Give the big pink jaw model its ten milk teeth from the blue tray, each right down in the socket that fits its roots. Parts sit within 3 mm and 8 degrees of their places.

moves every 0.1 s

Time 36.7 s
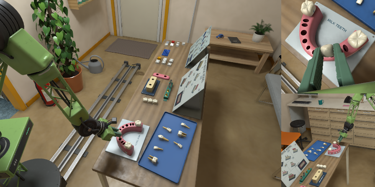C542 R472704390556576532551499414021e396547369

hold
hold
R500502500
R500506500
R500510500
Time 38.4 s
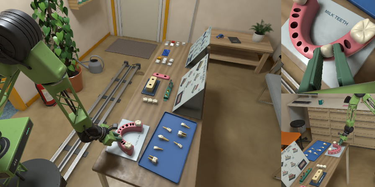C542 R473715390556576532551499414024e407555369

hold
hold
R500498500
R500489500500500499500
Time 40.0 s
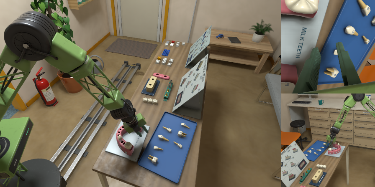C542 R508714396547588501582456537031e414562386

R541511504465470497500
R540511504466472496500
R538511504467475496500
R532509504472479497500
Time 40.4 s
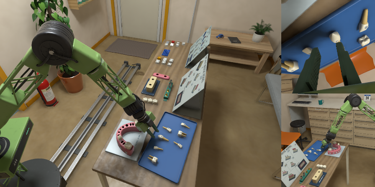C542 R525719397555581479554484582031e424574396

R524507503479485497500
R512503501489492498500
R503502501496497499500
hold
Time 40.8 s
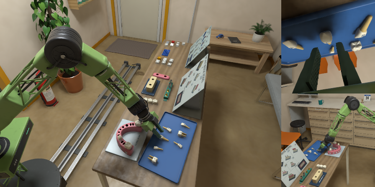C542 R532721398561575473541500591031e428579400

hold
hold
hold
R501505499500501500500
R501510499
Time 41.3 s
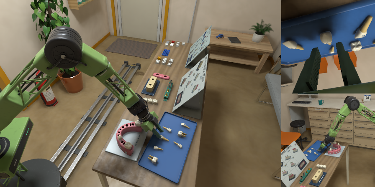C542 R532721398561574472542500591031e428580400

R502512499
R502510499
R502510499
R502511499
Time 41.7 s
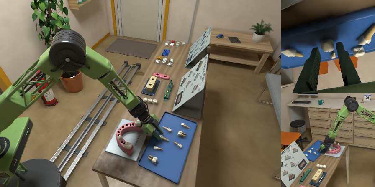C542 R532726398561575472542500591031e431583400

R501507499
R501503500
hold
R500500500500500500469
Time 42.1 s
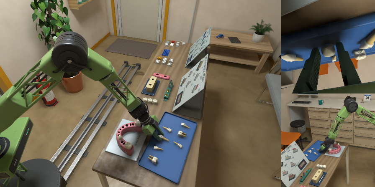C542 R533728398561574472542500591031e432584401

hold
R500500500
hold
hold
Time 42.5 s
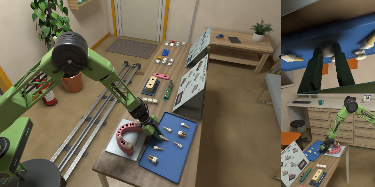C542 R533728398561575472542500591021e432585400

hold
hold
hold
R499489500501502499500
R498478501504505496500
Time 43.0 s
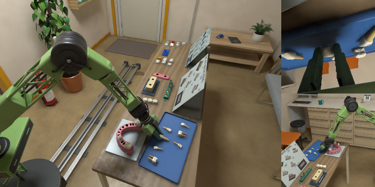C542 R533725398561574472544498590021e431584400

R491472503511515493500
R485476504518526490500
R480478505522533487500
R478481505524536486500
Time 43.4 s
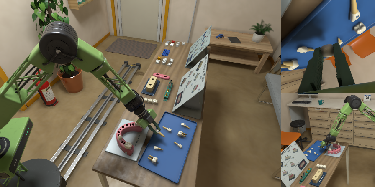C542 R526715399561572468571467562021e424575402

R478484506525538486500
R478486505525538486500
R478487506524538485500
R477488506523538485500
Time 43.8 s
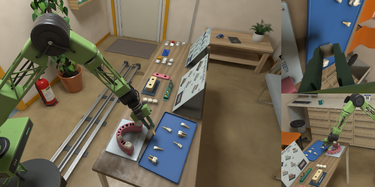C542 R516709402557572461579438500021e417569405

R477490506523538484500
R478490505523538484500
R477490506522538483500
R477491505521538483500
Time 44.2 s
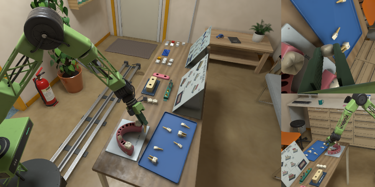C542 R507705404552573455545432442021e411565409

R477492506520538482500
R477492506520538482500
R477494506520538481500
R476494505519539481500
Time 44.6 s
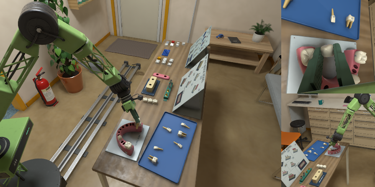C542 R497701406545574450486451414021e406561412

R476495506518539481500
R476496506517540480500
R476498506516539480500
R477501507515539481500
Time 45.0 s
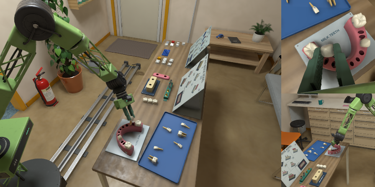C542 R486700409536575445429484431021e402559415

R479504506512536483500
R483510504509529487500
R487512503505520491500
R494508501503510496500
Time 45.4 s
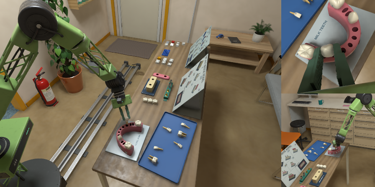C542 R480703411529576442408504460021e402560418

R498502501501503499500
hold
hold
R500503500
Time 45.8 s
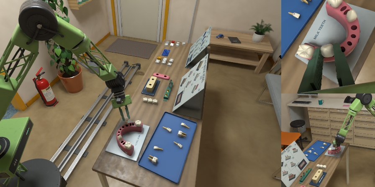C542 R480704411528576442407505463021e402561419

R500506500501499500500
R500510500
R500512500
R500515501
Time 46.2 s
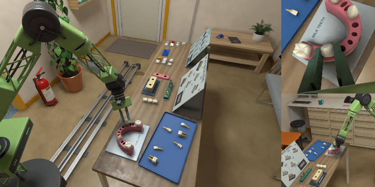C542 R480708411528577443408506462021e404562419

R500515500
R500514500
R500513500
R500509500
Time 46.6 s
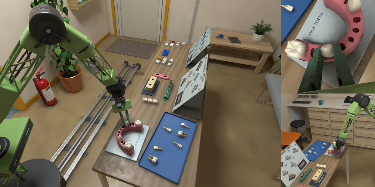C542 R480714411528577443408505462021e407566421

R500506500
hold
hold
hold
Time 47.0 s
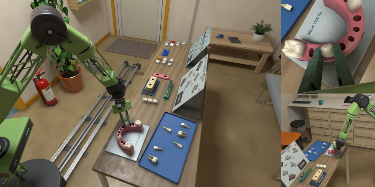C542 R480715411528577442408505462021e408567421

R500500501500500500510
hold
R500500500
hold
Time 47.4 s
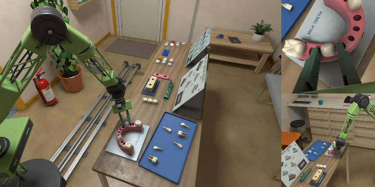C542 R480715411528577442408505462031e408567422

R500499500
R500489500501500499500
R502479498
R508479487498503504500
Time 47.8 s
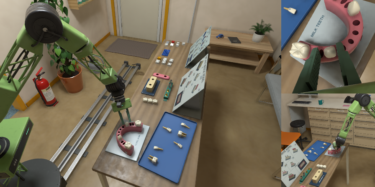C542 R480709410528577443408506462031e406564420

R515487476494505512500
R519497468494506519500
R518502467496507523500
R517507469500507525500
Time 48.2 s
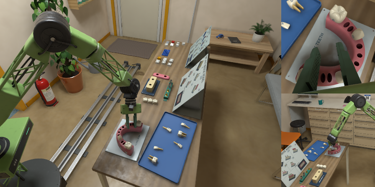C542 R488708397500577436407477472031e415570413

R517507472504507524513
R516506474508506523500
R516508476511505522500
R515508478514504521500
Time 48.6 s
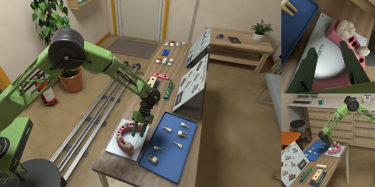C542 R495711387469579448417450474044e429582402

R515507479516504520500
R516507480519503519500
R516507480522502517500
R516506481524501515500
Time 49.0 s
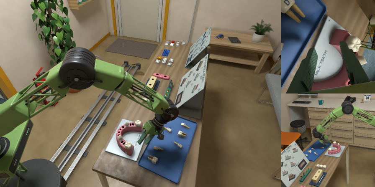C542 R501714378446579473432439460044e442594387

R516506482526500513500
R517507483528500511500
R517506482530499510500
R518506482532498508500
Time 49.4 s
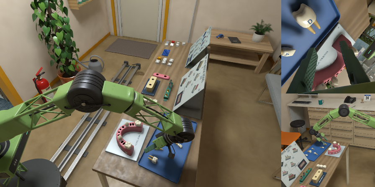C542 R508716372434575500441448438044e451608371

R519506483534498505500
R519505483535498502500
R518505483533497500500
R516504486528497499500
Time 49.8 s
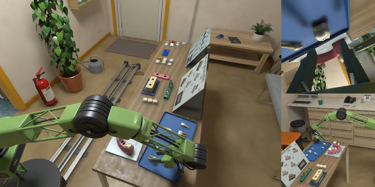C542 R517718364430562535446486417044e458624354

R512503490522498499500
R506502494513499499500
hold
hold
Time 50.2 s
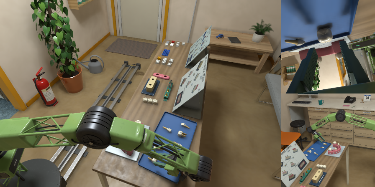C542 R519718362430557544447501415044e460632348

hold
R500505502499502500500
R500509503
R499512503
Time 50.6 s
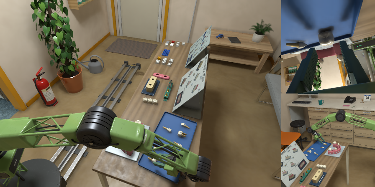C542 R519721362431557544446500416044e460632348

R498513502
R497514502
R497514502
R498509501
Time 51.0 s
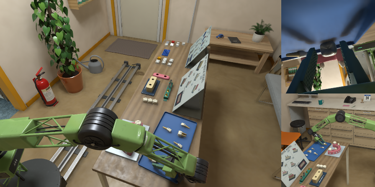C542 R518726363431557544446500416044e461634348

R500504500
R500501500
hold
hold
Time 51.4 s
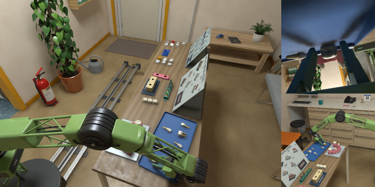C542 R518727363431557544446500416044e461635348

R500500500500501500460
R500500500500501500460
R500500500500500500460
R500500500500500500465
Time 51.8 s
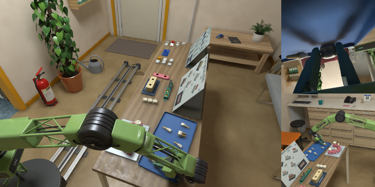C542 R518727363431557545445500416030e461635348

hold
hold
hold
hold
R499491501498500499500
